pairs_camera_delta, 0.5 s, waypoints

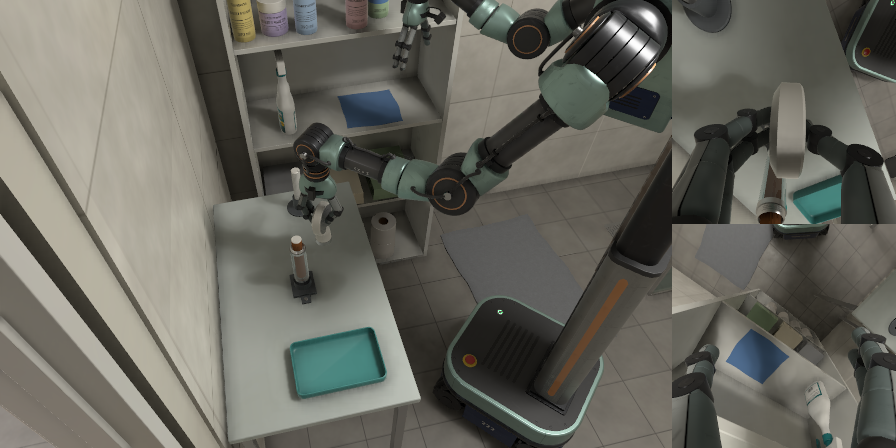R 215 -476 1405, 4 67 74, -60 61 -51, 126, tips 0 -75 146, 12 74 147, -12 74 147. L -39 -17 1259, 3 65 76, 93 26 -26, 18, tips 0 20 144, 12 -15 146, -12 -15 146. Base. Camera 1069, -4 -67 -74

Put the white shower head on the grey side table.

R: position x=+0 y=+0 z=+0 rotation rx=+0.0 ry=-0.1 rz=+0.0 | L: position x=+11 y=+27 z=+45 rotation rx=+0.1 ry=+4.7 rz=+6.9 grip=-15 thumb thumb_x=+0 thumb_y=-22 thumb_z=-10 index index_x=+0 index_y=+19 index_z=-9 middle middle_x=+0 middle_y=+20 middle_z=-8 | base forward=+0 left=+0 turn_left=+0.0
